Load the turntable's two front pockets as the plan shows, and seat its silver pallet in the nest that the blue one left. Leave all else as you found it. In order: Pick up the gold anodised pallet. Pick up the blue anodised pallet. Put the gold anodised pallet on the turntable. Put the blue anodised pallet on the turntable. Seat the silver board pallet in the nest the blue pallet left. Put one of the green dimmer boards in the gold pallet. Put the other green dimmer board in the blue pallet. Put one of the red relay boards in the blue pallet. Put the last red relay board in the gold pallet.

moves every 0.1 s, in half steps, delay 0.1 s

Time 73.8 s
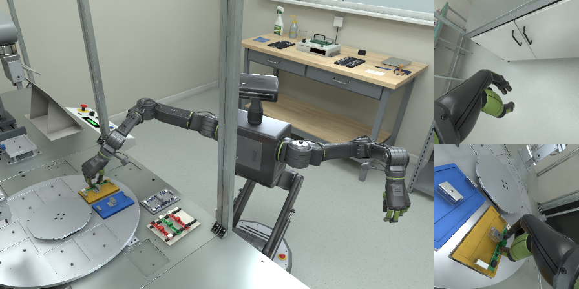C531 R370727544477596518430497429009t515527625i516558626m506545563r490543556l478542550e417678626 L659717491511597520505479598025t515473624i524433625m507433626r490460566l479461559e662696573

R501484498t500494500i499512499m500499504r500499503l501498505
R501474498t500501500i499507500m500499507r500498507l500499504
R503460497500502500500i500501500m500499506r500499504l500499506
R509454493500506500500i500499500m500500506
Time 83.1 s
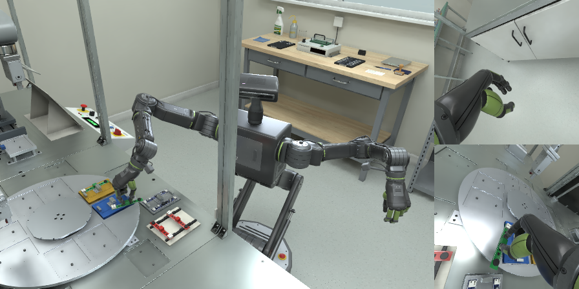C531 R413718508501600495411499455003t515534624i516559625m507545563r490542556l478541551e421660597 L660717491511597520505479598025t515473624i524433625m507433626r490460566l479461559e662696573

R459498513496470499500
R468500512498474499500
R476506508500480500500
R482520504500488500500
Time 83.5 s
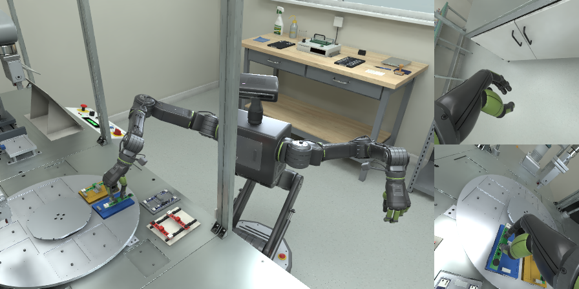C531 R404718512503600495424499436003t515534624i516559625m507545563r490542556l478541551e418665607 L660717491511597520505479598025t515473624i524433625m507433626r490460566l479461559e662696573

R489536502498494499500
R494536500
R498526499
hold
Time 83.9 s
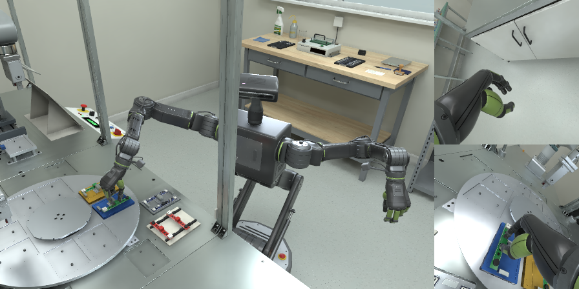C531 R402724512503600494428498431003t515534624i516559625m507545563r490542556l478541551e417669609 L660717491511597520505479598025t515473624i524433625m507433626r490460566l479461559e662696573

R498504499
hold
R498500499
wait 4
R499502497499500502500
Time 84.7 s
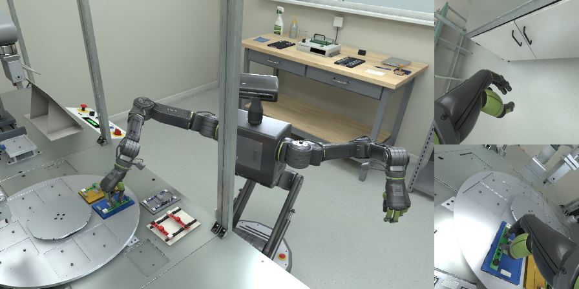C531 R402726512503600494428498431003t515534624i516559625m507545563r490542556l478541551e417669609 L660717491511597520505479598025t515473624i524433625m507433626r490460566l479461559e662696573

R499504496497502503500
R501506496497502503500
R499506497
R498506499
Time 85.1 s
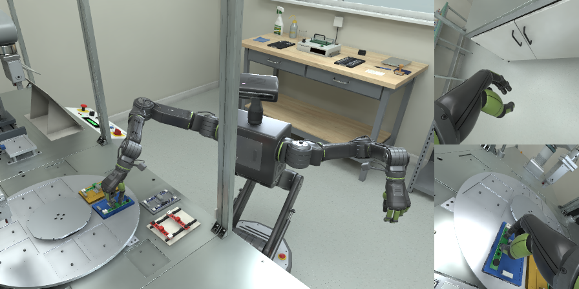C531 R402726512501600492427496432003t515534624i516559625m507545563r490542556l478541551e416670609 L660717491511597520505479598025t515473624i524433625m507433626r490460566l479461559e662696573

R498506499
hold
R497502501t503520493r500501499
R497502501503500503500e503490499
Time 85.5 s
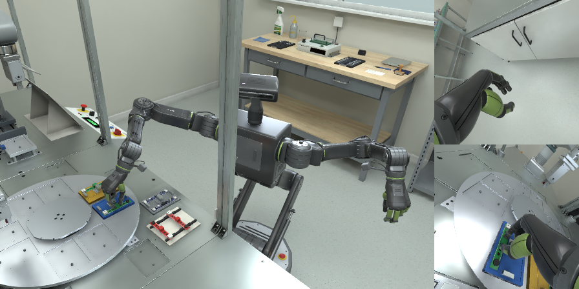C531 R402727512501600492427496432003t515534624i516559626m507545563r490542556l478541551e416670609 L660717491511597520505479598025t515473624i524433625m507433626r490460566l479461559e662696573

R497502501507500505500
R499502497510500508500
R499504496511500510500
R499504496507500509500
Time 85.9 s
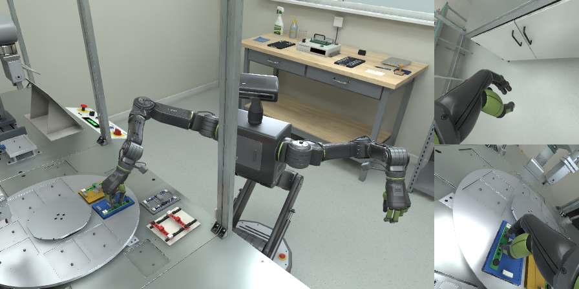C531 R402727512497600497427496431003t515534624i516559626m507545563r490543556l478541551e417668607 L660717491511597520505479598025t515473624i524433625m507433626r490460566l479461559e662696573

hold
R498504499502500501500
hold
Rt502515495i503485494
